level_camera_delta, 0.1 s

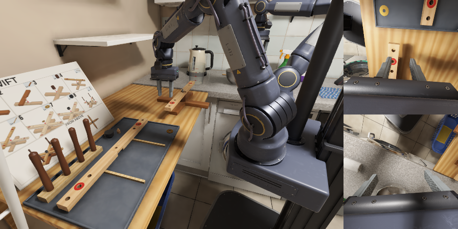R 454 145 1000, 0 100 0, -99 0 -15, 110. L -30 275 728, 0 100 1, -94 0 33, 42. Base. Camera 401, 0 46 89, 100 1 0

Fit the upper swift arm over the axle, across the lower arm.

R500500500500500500500 L475507456499499500500 B500500500
